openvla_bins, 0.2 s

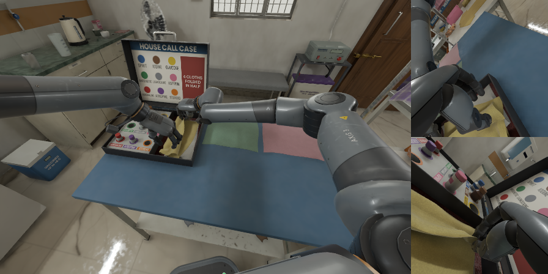R -102 -95 749, -16 44 88, -88 -48 8, 0, tips 17 40 122, 24 55 125, 6 52 124, -14 43 56. L -143 23 565, 0 59 81, -99 -10 7, 35, tips 17 -21 124, 26 -72 125, 6 -73 125, -13 -40 66. Base. Head -11 46. Camera 519, 0 -70 -72

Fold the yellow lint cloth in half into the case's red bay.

128 128 128 128 128 128 0 128 128 128 128 128 128 128 128 128 128 128 128 135 132 144 121 130 126 94 128 128 128 128 128 128 128 128 128 128 128 128 128 128 128 128 128
